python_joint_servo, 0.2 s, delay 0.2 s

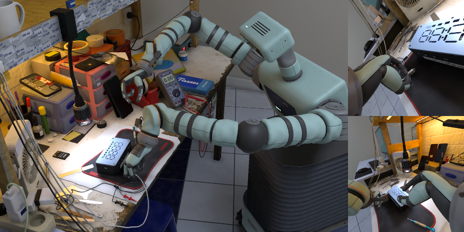R joints 149 75 -113 97 105 -23 91, 722 -106 178, 14 80 -58, 99 -16 2, 8, tips 13 24 104, 13 52 104, 5 37 61. L joints 125 34 -85 58 95 -100 116, 780 72 11, 1 0 -100, -85 -52 -1, 0, tips 15 -32 90, 16 -45 92, 6 -38 53. Torso joints 21. Camera 959 904 780, -30 -78 -55, -93 36 -2
right.servo_j([2.602, 1.313, -1.967, 1.697, 1.837, -0.401, 1.592])
right.gripper.move(0.008)
right.move_thumb(0.013, 0.024, 0.104)
right.move_index(0.013, 0.052, 0.104)
right.move_middle(0.005, 0.037, 0.061)
left.servo_j([2.176, 0.587, -1.481, 1.005, 1.653, -1.739, 2.020])
left.gripper.move(0.000)
left.move_thumb(0.015, -0.032, 0.090)
left.move_index(0.016, -0.045, 0.092)
left.move_middle(0.006, -0.038, 0.053)
torso.move(0.021)

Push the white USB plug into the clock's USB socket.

right.servo_j([2.579, 1.248, -1.976, 1.716, 1.443, -0.304, 1.894])
right.gripper.move(0.005)
right.move_thumb(0.012, 0.024, 0.104)
right.move_index(0.012, 0.054, 0.105)
right.move_middle(0.005, 0.037, 0.063)
left.servo_j([2.181, 0.735, -1.437, 1.232, 1.568, -1.634, 1.984])
left.move_thumb(0.016, -0.037, 0.088)
left.move_index(0.017, -0.042, 0.090)
